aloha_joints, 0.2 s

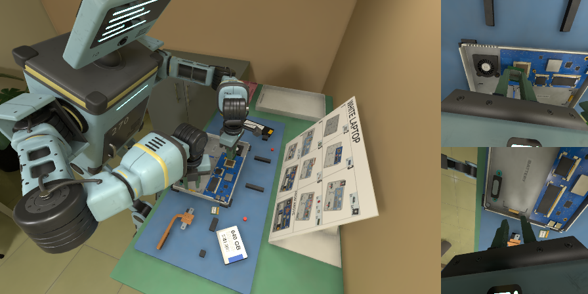R joints 127 36 -100 113 -82 86 -45, 442 -145 63, -7 -3 -100, 86 50 -7, 26. L joints 107 16 -75 88 78 -101 61, 522 42 58, 0 0 -100, -15 -99 0, 22. Torso joints 387. Base. Camera 666 -494 646, -24 67 -71, 94 34 1
[1.871, 0.277, -1.309, 1.544, 1.368, -1.771, 1.067, 0.20, 2.223, 0.636, -1.747, 1.970, -1.431, 1.495, -0.789, 0.24, 0.387, 0.000, 0.000, 0.000]

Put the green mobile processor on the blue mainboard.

[1.859, 0.236, -1.308, 1.512, 1.349, -1.766, 1.227, 0.11, 2.245, 0.748, -1.777, 1.952, -1.413, 1.501, -0.722, 0.24, 0.386, 0.000, 0.000, 0.000]
